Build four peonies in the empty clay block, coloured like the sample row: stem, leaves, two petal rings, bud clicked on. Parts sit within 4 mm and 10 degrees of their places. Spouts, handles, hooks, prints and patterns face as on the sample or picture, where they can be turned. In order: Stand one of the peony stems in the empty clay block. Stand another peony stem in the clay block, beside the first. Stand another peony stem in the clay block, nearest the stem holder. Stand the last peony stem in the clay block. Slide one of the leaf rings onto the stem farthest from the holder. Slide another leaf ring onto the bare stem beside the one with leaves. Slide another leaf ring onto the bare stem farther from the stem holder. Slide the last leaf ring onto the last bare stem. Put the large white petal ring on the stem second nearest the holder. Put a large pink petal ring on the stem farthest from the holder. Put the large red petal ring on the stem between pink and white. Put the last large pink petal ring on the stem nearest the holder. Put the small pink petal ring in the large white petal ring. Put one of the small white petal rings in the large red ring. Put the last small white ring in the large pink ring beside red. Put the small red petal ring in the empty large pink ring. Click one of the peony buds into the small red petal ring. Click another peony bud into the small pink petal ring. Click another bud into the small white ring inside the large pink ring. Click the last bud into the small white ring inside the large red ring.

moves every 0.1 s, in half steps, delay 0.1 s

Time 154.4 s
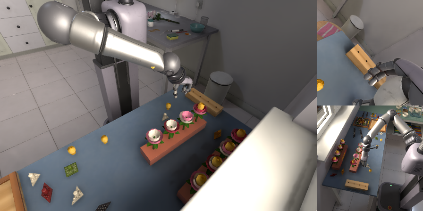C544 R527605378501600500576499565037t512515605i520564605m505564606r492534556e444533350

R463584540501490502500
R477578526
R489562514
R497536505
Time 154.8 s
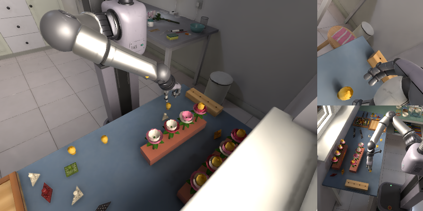C544 R520619385500600500570500571037t512515605i520564605m505564606r492534556e445537349

hold
hold
hold
hold
R501518502t500506500i499495500m500495500
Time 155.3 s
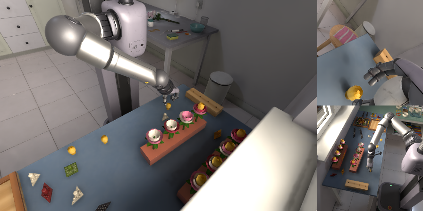C544 R520624386500600500570500571037t512515605i520564605m505564606r492534556e447539348

R501534502
R501534502i500495500m500495500
Rt500505500i500495500m500494500
Rt500505500i500495500m500495500
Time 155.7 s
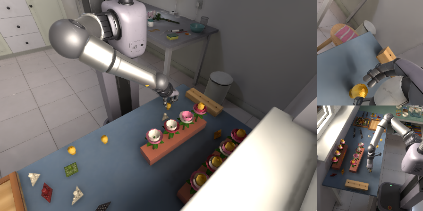C544 R520628386500600500570500571027t512520605i520559605m505559606r492534556e449541348

Rt500505500i500495500m500494500
Rt500502500i500495500m500494500
Rt500502499i500499499m500499499
Rt501506498i500498499m500498498r500500499
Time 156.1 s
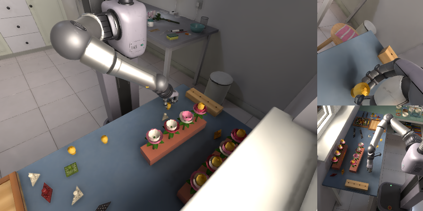C544 R520629386500600500570500571020t512522605i520554606m505554606r492534556e449541348

R501496502t501507498i500499499r500500498
R501482502t501507499r500500497e486498499
R500462500i499497500e477488501
R502434493
